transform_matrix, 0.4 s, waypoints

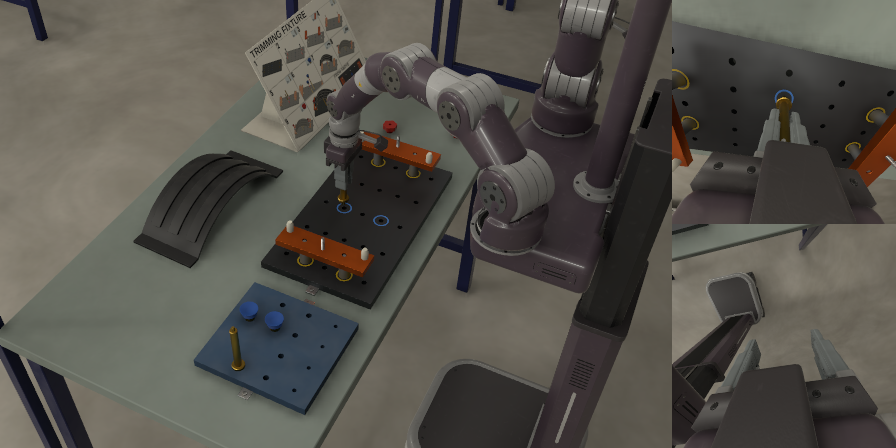R 76 -442 301, 0 -1 -100, 0 -100 1, 74. L 501 -30 108, 0 0 -100, 0 -100 0, 16. Base. Camera -126 1232 1320, 33 -64 -69, -89 -46 0
right matrix: 1.000 -0.003 0.001 0.076 -0.003 -1.000 -0.007 -0.442 0.001 0.007 -1.000 0.301; gripper: 0.074
left matrix: 1.000 0.004 0.000 0.501 0.004 -1.000 0.003 -0.030 0.000 -0.003 -1.000 0.108; gripper: 0.016
base: 0.000 0.000 0.000

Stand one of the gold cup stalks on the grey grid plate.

left matrix: 1.000 0.004 0.000 0.500 0.004 -1.000 0.003 -0.030 0.000 -0.003 -1.000 0.105; gripper: 0.000
